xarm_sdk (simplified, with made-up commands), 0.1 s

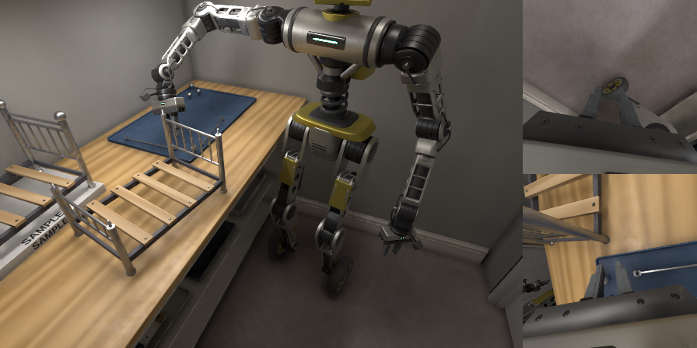R 376 -412 895, 28 38 -88, 30 -91 -30, 20. L 49 350 512, 0 0 -100, 71 -71 0, 30. Base. Camera 906 397 1430, -62 -48 -62, -62 79 0
right.set_servo_cartesian([376.4, -412.3, 894.9, -161.2, -21.8, 11.0])
right.set_gripper_position(152)
left.set_servo_cartesian([49.3, 350.1, 512.3, 180.0, -0.1, 44.9])
left.set_gripper_position(234)
base.move(0.0, 0.0, 0.0)

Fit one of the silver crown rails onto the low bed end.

right.set_servo_cartesian([382.5, -439.1, 890.3, -175.9, -22.4, 28.1])
left.set_servo_cartesian([49.3, 350.0, 512.3, 180.0, 0.0, 44.9])
